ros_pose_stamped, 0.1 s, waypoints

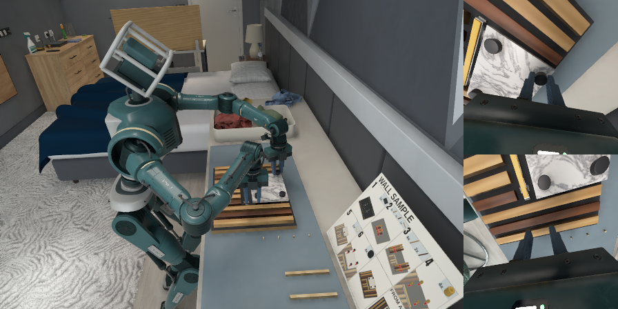R 429 -213 122, 0 0 -100, 100 -3 0, 33. L 557 -1 92, 0 0 -100, 93 36 0, 24. Base. Camera 358 -1075 858, 0 85 -53, 100 -4 -5
right_pose: {position: {x: 0.4288, y: -0.2129, z: 0.1223}, orientation: {x: -0.717, y: -0.698, z: -0.001, w: 0.002}}
right_gripper: {position: 0.0335}
left_pose: {position: {x: 0.5572, y: -0.0009, z: 0.0920}, orientation: {x: -0.565, y: -0.825, z: -0.001, w: 0.000}}
left_gripper: {position: 0.0240}
base: {forward: 0.0000, left: 0.0000, turn_left: 0.000}

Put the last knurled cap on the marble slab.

right_pose: {position: {x: 0.4291, y: -0.2126, z: 0.1225}, orientation: {x: -0.713, y: -0.701, z: -0.001, w: 0.001}}
left_pose: {position: {x: 0.5574, y: -0.0009, z: 0.0816}, orientation: {x: -0.568, y: -0.823, z: -0.001, w: -0.003}}
left_gripper: {position: 0.0005}
base: {forward: 0.0000, left: 0.0007, turn_left: 0.000}
